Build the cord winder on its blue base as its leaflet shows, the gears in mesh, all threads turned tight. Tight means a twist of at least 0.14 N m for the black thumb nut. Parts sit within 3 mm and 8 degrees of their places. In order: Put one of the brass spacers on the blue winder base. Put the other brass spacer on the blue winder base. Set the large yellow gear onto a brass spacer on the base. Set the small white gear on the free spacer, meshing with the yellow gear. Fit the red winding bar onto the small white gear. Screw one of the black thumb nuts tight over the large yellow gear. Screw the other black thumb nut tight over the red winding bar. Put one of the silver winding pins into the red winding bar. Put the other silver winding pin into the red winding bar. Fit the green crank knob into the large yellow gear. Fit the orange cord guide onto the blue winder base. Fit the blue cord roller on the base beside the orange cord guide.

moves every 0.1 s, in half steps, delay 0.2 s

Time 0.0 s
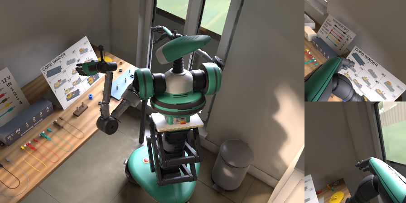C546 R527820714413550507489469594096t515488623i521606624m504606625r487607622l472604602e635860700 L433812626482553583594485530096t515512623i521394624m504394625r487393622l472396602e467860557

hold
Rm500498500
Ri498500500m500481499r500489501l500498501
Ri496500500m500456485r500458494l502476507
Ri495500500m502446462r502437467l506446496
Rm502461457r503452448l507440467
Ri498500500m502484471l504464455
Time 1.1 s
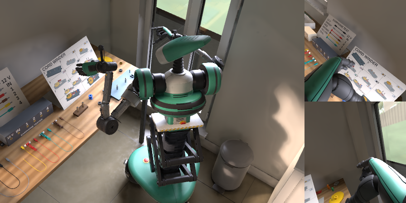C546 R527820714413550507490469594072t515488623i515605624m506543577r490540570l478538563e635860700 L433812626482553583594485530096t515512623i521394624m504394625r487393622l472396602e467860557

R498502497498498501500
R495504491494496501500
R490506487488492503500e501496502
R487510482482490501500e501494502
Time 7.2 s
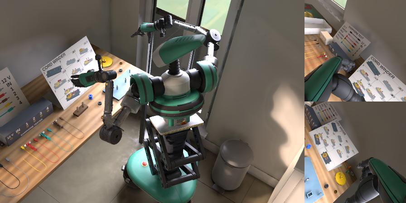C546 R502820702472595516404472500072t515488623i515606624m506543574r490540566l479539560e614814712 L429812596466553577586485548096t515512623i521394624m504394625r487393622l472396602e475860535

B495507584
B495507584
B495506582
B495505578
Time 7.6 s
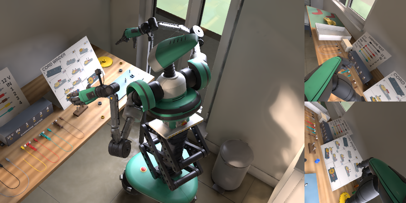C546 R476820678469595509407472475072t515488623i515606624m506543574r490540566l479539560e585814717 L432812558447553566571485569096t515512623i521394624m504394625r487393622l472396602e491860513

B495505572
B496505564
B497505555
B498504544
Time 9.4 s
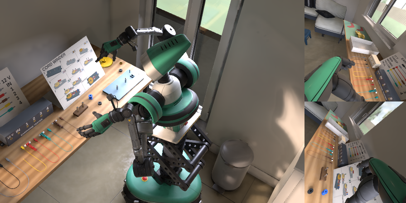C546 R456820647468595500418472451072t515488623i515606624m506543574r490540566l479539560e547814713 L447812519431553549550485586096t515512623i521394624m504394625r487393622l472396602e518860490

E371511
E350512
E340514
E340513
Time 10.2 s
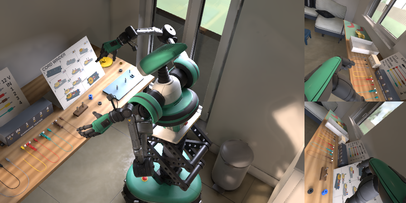C546 R456820647468595500418472451072t515488623i515606624m506543574r490540566l479539560e547814713 L447812519431553549550485586096t515512623i521394624m504394625r487393622l472396602e518860490

hold
hold
hold
hold
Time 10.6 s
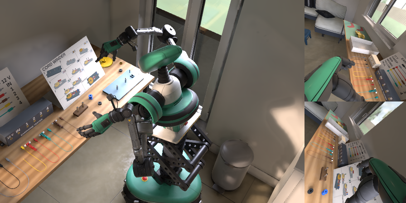C546 R456820647468595500418472451072t515488623i515606624m506543574r490540566l479539560e547814713 L447812519431553549550485586096t515512623i521394624m504394625r487393622l472396602e518860490

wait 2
R500490500t500502501i500498501
R498484499t500507502i500493502
R489498499502500505500t500512501i500488501
R478526500502500510500t500513500i500489500
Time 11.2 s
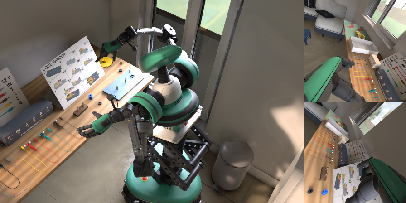C546 R456819647468595500418472451070t515489623i515604624m506543574r490540566l479539560e547813713 L447812519431553549550485586096t515512623i521394624m504394625r487393622l472396602e518860490

R462562500497506507500t500509500i500492498
R452588493491512500500i500491489
R452604475486520493500i500488483e466532492
R459606456484528488500t500500497i501490485e455522483
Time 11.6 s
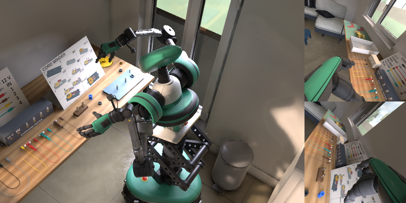C546 R451826647464593500418468453047t515504626i515589624m506543574r490540566l479539560e544818713 L447812519431553549550485586096t515512623i521394624m504394625r487393622l472396602e518860490

R478598430483538485500t500505492i501491493
R494586411484546483500t501511484i501497498
R509572398485550481500t501510485i501496500
R516562397485552481500t500509490
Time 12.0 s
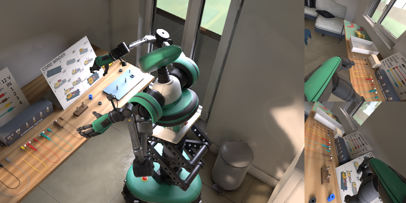C546 R444847637472596497407472475035t516508620i516574608m506543574r490540566l479539560e533821707 L447812520431553549550485586096t515512623i521394624m504394625r487393622l472396602e518860490

R521558401483552481500t500503499i500499500
R522560408480550482500t499503500i500494498m500500499r500501499l500500499e428508419
R521570419476544480500t500501499i500499500m500500501r500501500l499500500e443520430
R520586430475538479500t500500498m500500501l500500501e456538443
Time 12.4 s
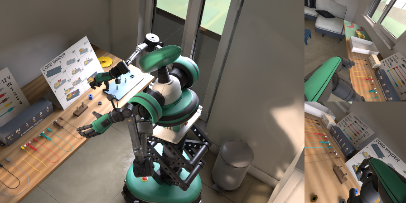C546 R449860617483598495402484513024t516518608i517571608m506543574r490540566l479539560e517822691 L447812519431553549550485586096t515512623i521394624m504394625r487393622l472396602e518860490

R515602450479522483500t501503499l500500501e472554466
R511606468486506491500t501505498i501496498m500500499r500500499l501500499
R505596485493494497500t501501500i500501500m500501500r500499500l501500500e498574499
R503578493496490500500t500501500e505568504
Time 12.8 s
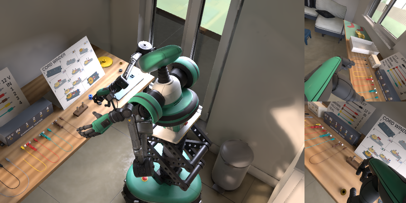C546 R453881604493598483406499534019t516522607i517569607m506543574r490541566l479539560e511832683 L447812519431553549550485586096t515512623i521394624m504394625r487393622l472396602e518860490

R501554498e507546503
R503536499
R500516500m500499500
hold
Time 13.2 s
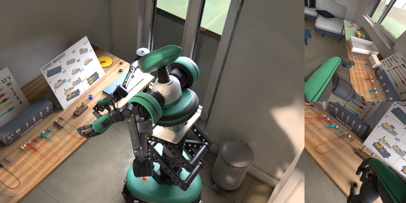C546 R453893603494598481405500530020t517523607i517571608m506544575r490540566l479539560e512841683 L447812520431553549550485586096t515512623i521394624m504394625r487393622l472396602e518860490

hold
hold
hold
hold
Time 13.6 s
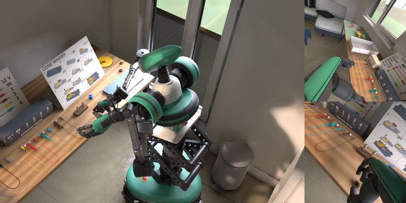C546 R454894603494598481405500530019t517523607i517571608m506543575r490540566l479539560e512842683 L447812519431553549550485586096t515512623i521394624m504394625r487393622l472396602e518860490

R502502510
R502506519
R501514521
R500520513
R501524507
R501526503
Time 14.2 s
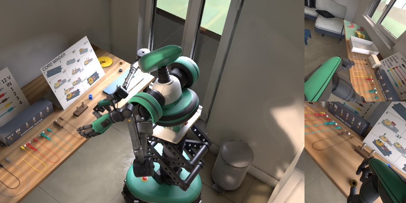C546 R454896606494598480405500530019t517523607i517571608m506543575r490540566l479539560e514843686 L447812520431553549550485586096t515512623i521394624m504394625r487393622l472396602e518860490

R500524500
R500520500
R500512500
hold
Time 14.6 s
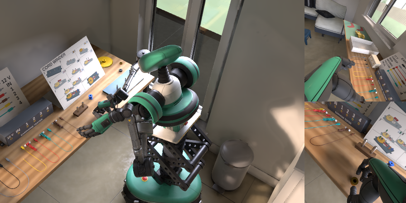C546 R454901606494598481405500530019t517523607i517571608m506543575r490540566l479539560e514846686 L447812519431553549550485586096t515512623i521394624m504394625r487393622l472396602e518860490

hold
hold
R500500500t501505500i500495500
R500498500
R500498500502500501500i500495500
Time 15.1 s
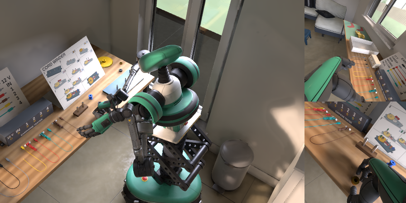C546 R454902606494598481405500530016t517525606i517569608m506543575r490540566l479539560e514846686 L447812519431553549550485586096t515512623i521394624m504394625r487393622l472396602e518860490

Ri501495500
Rt500501500i501495500
Rt500502500i501495500
Rt500503500i500495500
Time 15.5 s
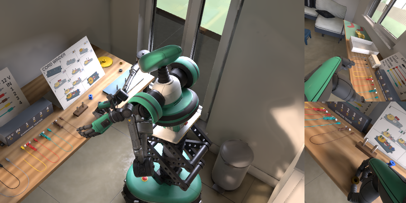C546 R454902606494598481405500530010t518528606i518563608m506543574r490540566l479539560e514846686 L447812519431553549550485586096t515512623i521394624m504394625r487393622l472396602e518860490

Rt500501500i500499500
Rt500501499i500498498m500500499r500500499l500500499
Rt500503498i500497497m500500497r500500497l500500497
hold
R500496500t500503499i501495499m500500497r500500497l500500497
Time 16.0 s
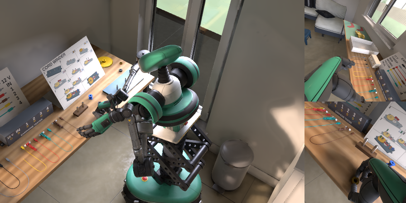C546 R454902606494598481405500530008t517529606i518561608m506543574r490540566l479539559e514846686 L447812519431553549550485586096t515512623i521394624m504394625r487393622l472396602e518860490

R500488500m500500497r500500497e497488501
R500478500m500500497r500500497l500500498
R502472501m500500497r500500497l500501498
R504462506
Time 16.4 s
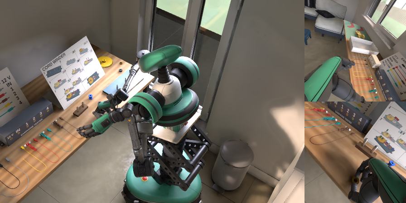C546 R454900606494598481405500530007t518531606i518562608m506543569r490540561l479539556e514844686 L447812519431553549550485586096t515512623i521394624m504394625r487393622l472396602e518860490

R509448518i501495497m500500497r500501498l500501498
R520450541501498507500e527472544
R537462571505494518500e554474573
R543474599510496520500m500501499r499501499l500501499e575478585
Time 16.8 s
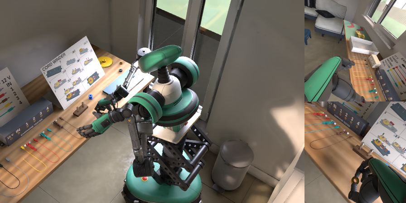C546 R455891610492598481405498530007t518531607i518562608m506543566r491540558l478541553e516840690 L447812519431553549550485586096t515512623i521394624m504394625r487393622l472396602e518860490

R539474612514498518500e585476581
R531470615513494506500e594470576
R526468617509482491500e608464572
R527470619505470480500e623466568
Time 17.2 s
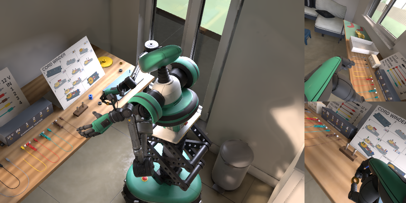C546 R462885631481597488405485526007t518531607i518562608m506544565r490541557l478542552e532835707 L447812520431553549550485586096t515512623i521394624m504394625r487393622l472396602e518860490

R530474623500460478500e631474556
R533482616494456480500e620488540
R529484605491456487500e601498524
R522492579490464493500
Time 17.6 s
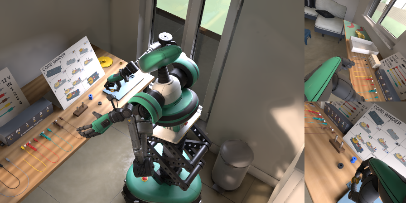C546 R467881652497599486400498505007t518531607i518562608m506544565r490541557l478542552e556830720 L447812519431553549550485586096t515512623i521394624m504394625r487393622l472396602e518860490

R514502549491476500500
R508512524494488504500
R503518508
R501518503
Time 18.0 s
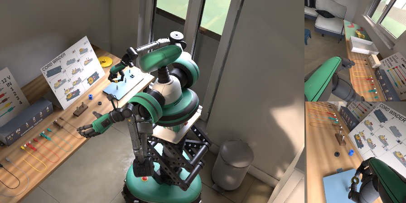C546 R472880666504598479402500482007t518531606i518562608m506544565r490541557l478542552e567832722 L447812519431553549550485586096t515512623i521394624m504394625r487393622l472396602e518860490

hold
hold
R501500498
hold
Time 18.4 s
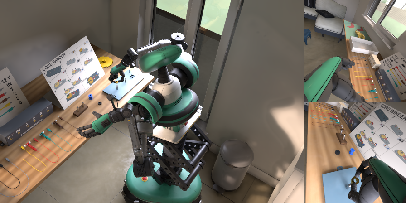C546 R472882666504598479402500482007t518531606i518562608m506544565r490541557l478542552e568833722 L447812519431553549550485586096t515512623i521394624m504394625r487393622l472396602e518860490

hold
R503504499501500494500
R505510498501500489500
R505514498503500490500
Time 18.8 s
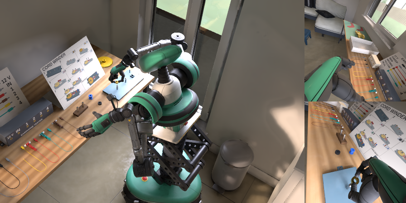C546 R472883666506598479402502482007t518531606i518562608m506544565r490541557l478542552e567833722 L447812519431553549550485586096t515512623i521394624m504394625r487393622l472396602e518860490

R503516499
R501518498
R500518500
R500518500
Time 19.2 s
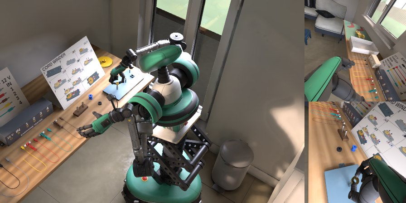C546 R473886666509598480402506482007t518531606i518562608m506544565r490541557l478542552e566834722 L447812519431553549550485586096t515512623i521394624m504394625r487393622l472396602e518860490

R500514500
R500508500
hold
hold
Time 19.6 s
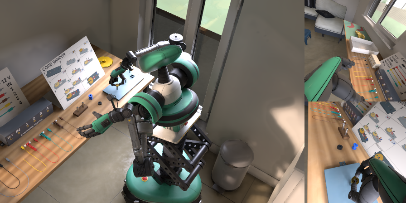C546 R473889666509598480402506482007t518531606i518562608m506544565r490541557l478542552e565835722 L447812519431553549550485586096t515512623i521394624m504394625r487393622l472396602e518860490

R503506499
R502512501
R502518501497500501500
R500520500
R500520500
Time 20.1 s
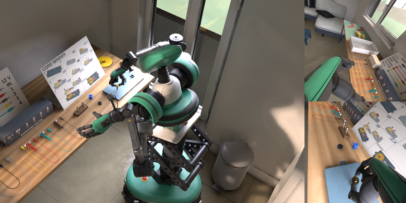C546 R473891666509598480402505482007t518531606i518562608m506544565r490541557l478542552e566836722 L447812519431553549550485586096t515512623i521394624m504394625r487393622l472396602e518860490

R500520500
R502518501e500500500
R502518501
R500514500
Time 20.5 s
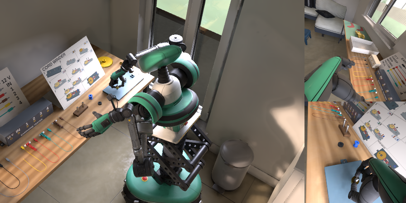C546 R473895666509597479402505482007t518531606i518562608m506544565r490541557l478542552e566838722 L447812519431553549550485586096t515512623i521394624m504394625r487393622l472396602e518860490

R500512500
R500506500
hold
hold
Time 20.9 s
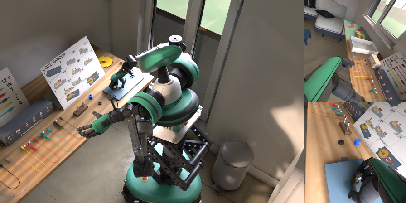C546 R473898666509597479402505482007t518531606i518562608m506544565r490541557l478542552e566838722 L447812519431553549550485586096t515512623i521394624m504394625r487393622l472396602e518860490

Ri500496498r500501500
Rt500501500i500499500
Rt500499500i500501500r500499500
Rt500498500i500501500r500499500
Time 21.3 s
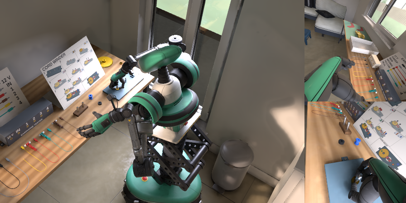C546 R473898666509597479402505482007t518531606i518562608m506544565r490542557l478542552e566838722 L447812519431553549550485586096t515512623i521394624m504394625r487393622l472396602e518860490

Rt500497501i500502500
Rt500497501i500502500
Rt499495501i499506500m500500502r500500501l500499501
Rt499495499i499507499m500499505r500500503l501498503
Rm500500506r500499503l500499502
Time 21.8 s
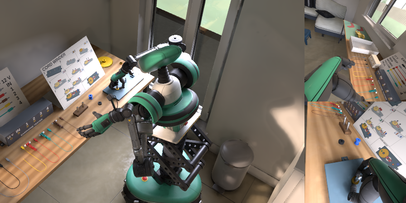C546 R473898666509597479402505482016t517525608i517568608m506544566r490541558l478541553e566838722 L447812519431553549550485586096t515512623i521394624m504394625r487393622l472396602e518860490

Ri500502500m500500506l501498503
R500498500m500500504r500500502l501498503
R502488501m500500503r500500502
R502476501r500500502l500500502
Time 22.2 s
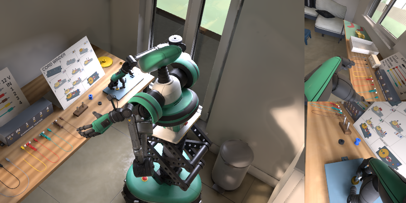C546 R473898666509597479402505482020t517523606i517571608m506544573r490540561l479538556e566838722 L447812519431553549550485586096t515512623i521394624m504394625r487393622l472396602e518860490

R502464501r500500502
R501460498r500500502
R501456498r500500502l500501501
R497454501502498501500r500500502
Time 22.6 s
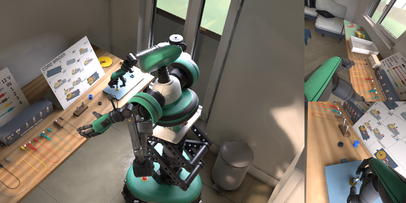C546 R473892666509597479402505482020t517523606i517571608m506544574r490540564l479538558e566836722 L447812519431553549550485586096t515512623i521394624m504394625r487393622l472396602e518860490

R485454508506492501500l500500501
R468454520512486503500
R442452538516478512500e465478494
R421450558521470521500
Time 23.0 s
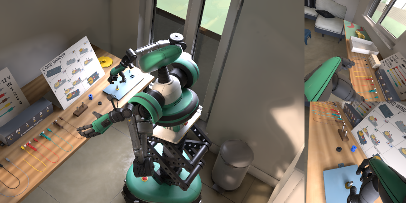C546 R469881669508599485403504476020t517523606i517571608m506544574r490540566l478539559e564833722 L447812519431553549550485586096t515512623i521394624m504394625r487393622l472396602e518860490

R413448576525464527500
R418454587524460529500
R434460606524458529500
R456470619521458526500
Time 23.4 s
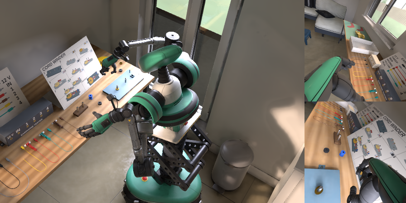C546 R453873682494600498411494455020t517523606i517571608m506544574r490540566l478539559e556832720 L447812519431553549550485586096t515512623i521394624m504394625r487393622l472396602e518860490

R496484624515462516500e502514501
R530496623507468508500e513510504
R555508620501478498500e523510507
R571518612494488490500e524512505
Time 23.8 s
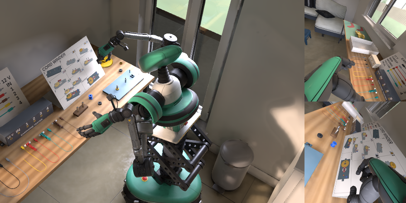C546 R451869709482598503429489430020t517523606i517571608m506544574r490540566l478539559e555835719 L447812519431553549550485586096t515512623i521394624m504394625r487393622l472396602e518860490

R580534605485502480500e524510505
R582542597480516473500e521506503
R575560585478532467500e516510503
R559570566479540465500
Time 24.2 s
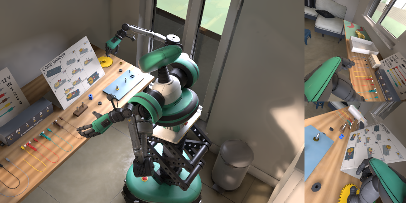C546 R466876729495600492425492435020t517523606i517571608m506544574r490540566l478539559e560837721 L447812519431553549550485586096t515512623i521394624m504394625r487393622l472396602e518860490

R539582543484534474500
R520582523490524484500
R507564508496512494500
R502542501
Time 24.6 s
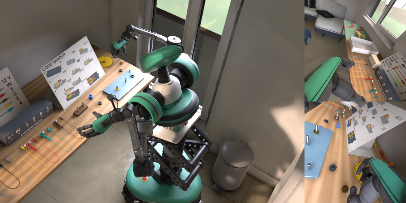C546 R474891737509598482412499453020t517523606i517571608m506544574r490540566l478539559e562841721 L447812520431553549550485586096t515512623i521394624m504394625r487393622l472396602e518860490

R500518500
R500506500
hold
hold
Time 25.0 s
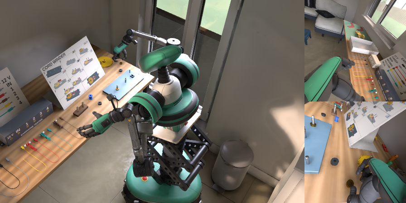C546 R474895737509598482412499453020t517523606i517571608m506544574r490540566l478539559e562844720 L447812519431553549550485586096t515512623i521394624m504394625r487393622l472396602e518860490

R504506495
R510514494
R510520494
R506522496
R503522499
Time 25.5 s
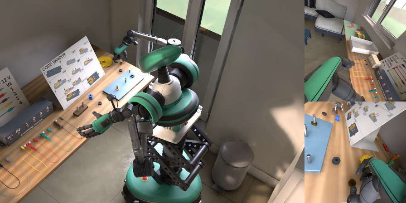C546 R475898736509598482412499453020t517523606i517571608m506544574r490540566l478539559e563845721 L447812519431553549550485586096t515512623i521394624m504394625r487393622l472396602e518860490

R502520501
hold
hold
hold
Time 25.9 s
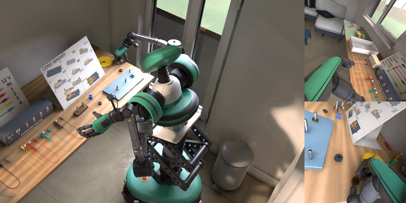C546 R475901736509598482412499453020t517523606i517571608m506544574r490540566l478539559e563846720 L447812519431553549550485586096t515512623i521394624m504394625r487393622l472396602e518860490

hold
Rt500505501i500495500
hold
Rt500504500i500495500
Rt500502500i501495500
Rt500502500i501495500
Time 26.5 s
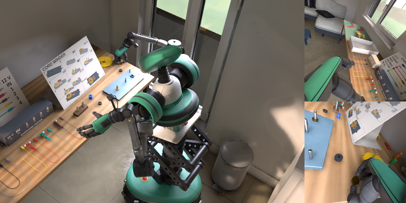C546 R476901736509598483412500453014t517527606i517566608m506544574r490540566l478539559e564846720 L447812519431553549550485586096t515512623i521394624m504394625r487393622l472396602e518860490

Ri501495500
Rt500503501i500495500
Rt500501500i500498499
Rt500503499i500497498m500500498r500501498l501501498
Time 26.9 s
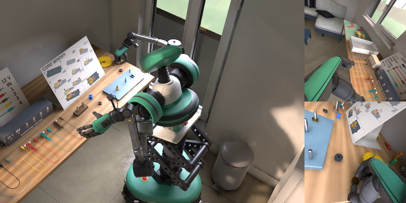C546 R476901736509598482412499453010t517528606i518561609m506544574r490540566l478539559e563846720 L447812519431553549550485586096t515512623i521394624m504394625r487393622l472396602e518860490

Ri501497497m500500497r500500497l501501497
Rt500504499i501495498m500500497r500500497
Rm500500497r500500497l500500498
Rm500500497r500500497l500500498
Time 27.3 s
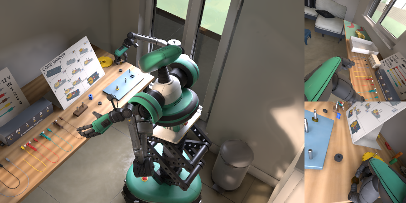C546 R476901736509598482412499453008t518530606i518562608m506544571r490540563l479540556e563846720 L447812519431553549550485586096t515512623i521394624m504394625r487393622l472396602e518860490

Rm500500497r500500497l500501498
hold
Rm500500497r500501498l500501498
hold
hold
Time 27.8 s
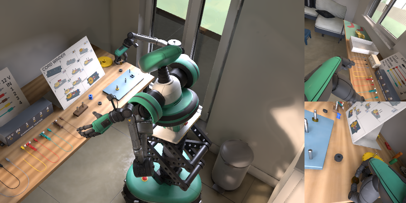C546 R476901736509598482412499453008t518530607i518562608m506544567r490540559l478541554e564846720 L447812519431553549550485586096t515512623i521394624m504394625r487393622l472396602e518860490

R500494500m500501499r500501499
R500488500e504488502
R500482500t500502498i501495498
R500480500t500501499i501496499m500500501
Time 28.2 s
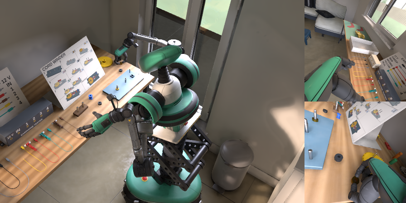C546 R475900736509598482412500453008t518530607i518562608m506545565r490542558l478541553e564845721 L447812519431553549550485586096t515512623i521394624m504394625r487393622l472396602e518860490

Rm500499502r500500501l500500501
Ri500496498m500499502r500500502
R501500498m500500502l501499502
hold
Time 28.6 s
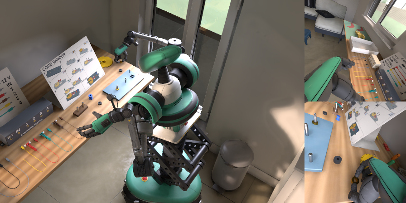C546 R475897736509598482412499453008t518530607i518562609m506544566r490542558l478541553e564844721 L447812519431553549550485586096t515512623i521394624m504394625r487393622l472396602e518860490

hold
R500498500
Re500522496
Re499538493
R502502501500502500500e498544490
